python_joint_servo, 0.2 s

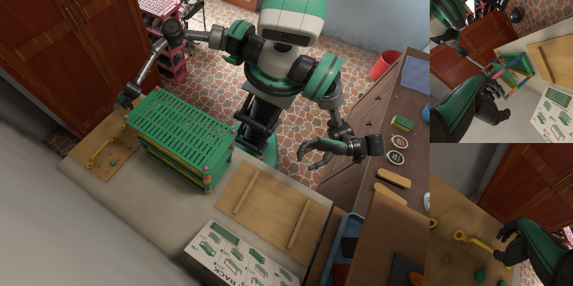R joints 114 67 -123 77 64 -81 105, 514 -580 903, 0 0 -100, -1 -100 0, 24, tips 15 28 124, 24 66 125, 6 66 126, -10 40 66, -22 39 60. L joints 11 38 40 126 106 -92 -126, 418 299 1114, 91 -35 -22, 40 88 27, 34, tips 15 -22 124, 21 -71 125, 4 -71 125, -13 -72 121, -27 -74 109. Torso joints 242. Base. Camera 841 174 1820, -39 -24 -89, -54 84 1
right.servo_j([1.987, 1.173, -2.155, 1.339, 1.110, -1.414, 1.831])
right.gripper.move(0.024)
right.move_thumb(0.015, 0.028, 0.124)
right.move_index(0.024, 0.066, 0.125)
right.move_middle(0.006, 0.066, 0.126)
right.move_ring(-0.010, 0.040, 0.066)
right.move_little(-0.022, 0.039, 0.060)
left.servo_j([0.189, 0.660, 0.693, 2.204, 1.850, -1.610, -2.196])
left.gripper.move(0.034)
left.move_thumb(0.015, -0.022, 0.124)
left.move_index(0.021, -0.071, 0.125)
left.move_middle(0.004, -0.071, 0.125)
left.move_ring(-0.013, -0.072, 0.121)
left.move_little(-0.027, -0.074, 0.109)
torso.move(0.242)
base.move(0.000, 0.000, 0.000)

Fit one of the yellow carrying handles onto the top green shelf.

right.servo_j([1.974, 1.168, -2.156, 1.336, 1.111, -1.405, 1.841])
right.gripper.move(0.023)
right.move_thumb(0.015, 0.027, 0.124)
right.move_little(-0.021, 0.039, 0.060)
left.move_thumb(0.016, -0.022, 0.124)
left.move_index(0.021, -0.072, 0.125)
left.move_little(-0.027, -0.073, 0.109)
